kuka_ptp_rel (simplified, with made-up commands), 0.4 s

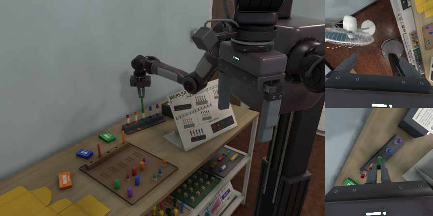R joints 8 31 60 67 -22 -92 71, 284 -734 997, -7 -16 -98, -92 40 0, 10. L joints -2 144 19 105 -84 55 119, 397 344 1416, 0 0 -100, 0 -100 0, 110. Torso joints 922. Base. Camera 670 701 1647, -30 -84 -44, -94 34 -1

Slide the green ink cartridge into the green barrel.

R: PTP_REL {A1 -1.72, A2 1.27, A3 -2.52, A4 -7.43, A5 -2.80, A6 7.80, A7 4.98}
R: GRIP(0.0)
